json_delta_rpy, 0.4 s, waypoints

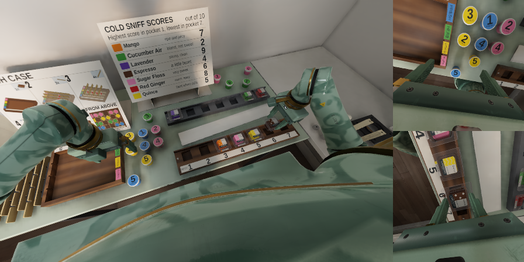R 308 -423 103, 1 0 -100, 100 1 1, 48. L 341 201 142, 0 0 -100, 0 -100 0, 110. Base. Camera 127 -19 574, 44 -14 -89, -30 -95 0

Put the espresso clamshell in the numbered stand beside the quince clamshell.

{"right": {"position": {"x": -7.9, "y": -9.5, "z": -9.3}, "rotation": {"roll": -0.3, "pitch": 0.3, "yaw": 0.0}, "grip": 0.38}, "left": {"position": {"x": 0.2, "y": 0.3, "z": -0.1}, "rotation": {"roll": 0.1, "pitch": 0.0, "yaw": 0.0}}, "base": {"forward": 0.0, "left": 0.1, "turn_left": 0.0}}
